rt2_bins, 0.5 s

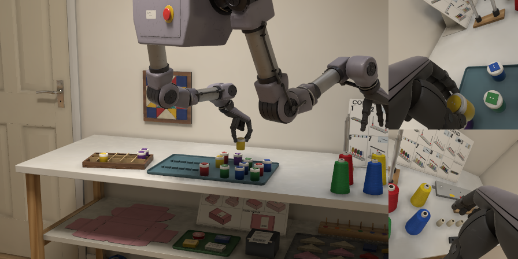R 576 -268 262, 0 0 -100, 100 0 0, 96, tips 15 -12 123, 26 105 124, 5 106 125, -16 106 122, -40 102 103. L 525 317 123, 1 1 -100, -97 25 0, 30, tips 14 -23 125, 22 -68 126, 5 -68 125, -12 -43 57, -28 -39 52. Base. Camera -960 -1298 610, 60 78 -20, 79 -61 0

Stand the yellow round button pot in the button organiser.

0 128 128 128 128 128 128 0 128 128 128 128 128 128 128 128 128 128 128 128 128 128 128 56 185 128 128 128 56 214 128 128 128 128 128 128 128 128 128 128 128 128 128 128 128 128 128 128
